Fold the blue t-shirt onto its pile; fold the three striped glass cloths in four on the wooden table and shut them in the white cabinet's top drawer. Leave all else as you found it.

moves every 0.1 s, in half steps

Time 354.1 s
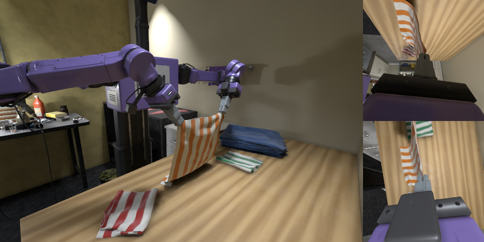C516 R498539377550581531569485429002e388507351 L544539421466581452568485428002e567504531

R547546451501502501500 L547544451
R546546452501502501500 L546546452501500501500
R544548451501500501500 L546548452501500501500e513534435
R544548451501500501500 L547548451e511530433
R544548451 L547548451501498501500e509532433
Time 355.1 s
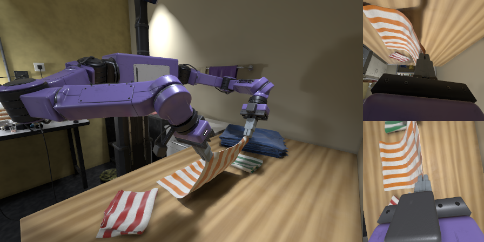C516 R520559355547581534569491428002e409517349 L565559398463581455568491428002e570514508

R551530447e584520511 L551530447503498503500
R544522454501500501500 L544524454
R533516465501502501500 L533516465
R518508481 L519506480501500499500
R507502493
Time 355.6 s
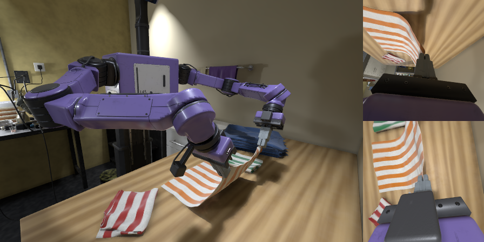C516 R529564345545581536569494428002e421519350 L574564389462582456569493428002e569515495

L500498500
hold
hold
hold
hold
R494500500 L496500502
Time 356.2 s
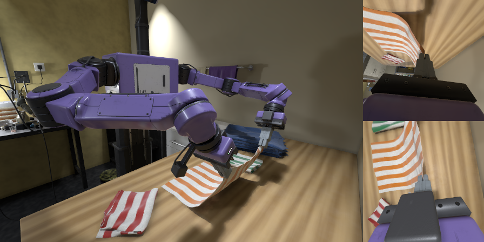C516 R529564345546581536569493428002e422519350 L575564389463582457569493428002e569515495

R492500500 L493498502
hold
L496498502
Le495510482
R497500503
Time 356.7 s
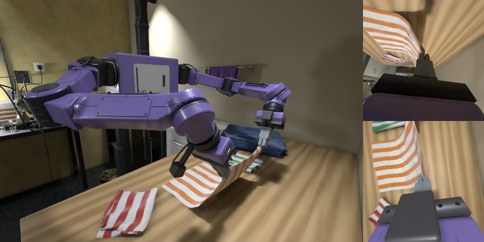C516 R529564345546581536569493428002e421519350 L574564388463582457569493428002e569515495

hold
hold
hold
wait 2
R487500510497500500500 L487500510499500499500
R475500517496500499500 L474502519497500497500
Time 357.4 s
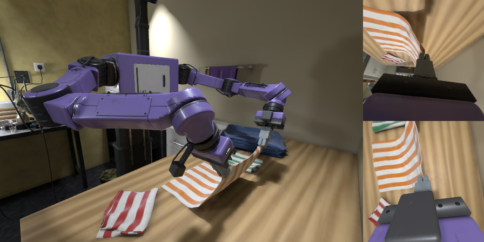C516 R528564345546582535569493428002e421519350 L574564389463582456569493428002e569516495

R455502532494500497500 L454502533497498494500
R443504542493500496500e442504497 L441504544496500493500
R436508549491500495500e434506500 L435506551494500492500
R435510551490498496500e434506503 L435510554494500492500
R437514554490498496500e436504506 L437512554496500490500
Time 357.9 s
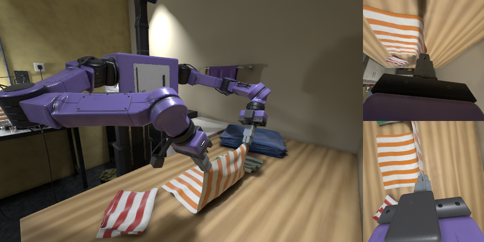C516 R518565353548582530568487428002e406519350 L563565397468582453569486429002e570515507

R440518554489498495500e441502507 L439518555494500489500
R445526555489500492500e444504510 L443526554493500490500
R447536552490500490500 L447536552490500490500
R452546551490500490500 L453546549490500490500
R456554546490500490500 L456552546490500490500
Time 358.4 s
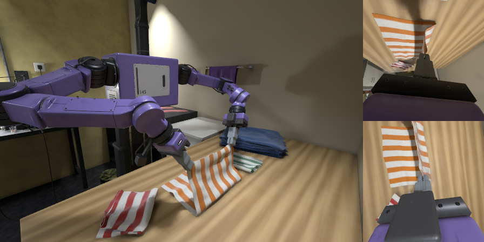C516 R506571364553581524567477430002e392519352 L552570407474582449568477430002e568515521

R458556543490500490500 L457556545488500489500
R458558543490500490500 L457558545488500489500e484518537
R458558543488500489500 L457558545488500489500
R458558543488500489500 L458556540490500490500
R465550536490500490500 L467550535491500492500
